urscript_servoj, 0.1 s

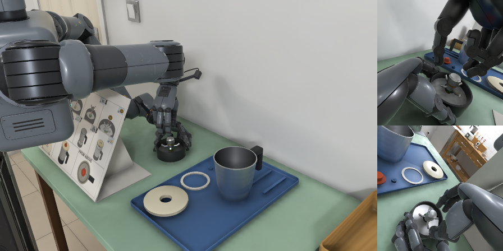R joints 87 -5 -85 63 107 -108 -146, 416 134 96, 1 0 -100, -63 -78 0, 43, tips 17 17 123, 26 77 125, 6 77 124, -13 40 66. L joints 45 76 -102 109 39 29 74, 419 138 21, -27 -79 -55, -92 38 -9, 91, tips 16 7 124, 29 -104 124, 6 -98 126, -13 -42 59. Torso joints 675. Base. Camera 140 -845 618, 29 84 -45, 94 -35 -4
servoj([1.5242, -0.0806, -1.4828, 1.0982, 1.8637, -1.8897, -2.5418]) # right
rq_move(141) # right
set_thumb([0.017, 0.017, 0.123]) # right
set_index([0.026, 0.077, 0.125]) # right
set_middle([0.006, 0.077, 0.124]) # right
set_ring([-0.013, 0.040, 0.066]) # right
servoj([0.7854, 1.3346, -1.7784, 1.9000, 0.6844, 0.5072, 1.2990]) # left
rq_move(14) # left
set_thumb([0.016, 0.007, 0.124]) # left
set_index([0.029, -0.104, 0.124]) # left
set_middle([0.006, -0.098, 0.126]) # left
set_ring([-0.013, -0.042, 0.059]) # left
set_torso([0.675])
set_base([0.000, 0.000, 0.0000])

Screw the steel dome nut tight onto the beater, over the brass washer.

servoj([1.5613, -0.0194, -1.5356, 1.1861, 1.9307, -1.8390, -2.5272]) # right
rq_move(154) # right
set_thumb([0.017, 0.019, 0.123]) # right
set_index([0.026, 0.076, 0.125]) # right
set_middle([0.006, 0.076, 0.124]) # right
set_ring([-0.013, 0.039, 0.066]) # right
servoj([0.7830, 1.3343, -1.7766, 1.9000, 0.6858, 0.5077, 1.2956]) # left
rq_move(54) # left
set_thumb([0.017, -0.013, 0.126]) # left
set_index([0.028, -0.090, 0.127]) # left
set_middle([0.006, -0.092, 0.126]) # left
set_ring([-0.013, -0.042, 0.058]) # left
set_base([0.000, 0.000, 0.0001])
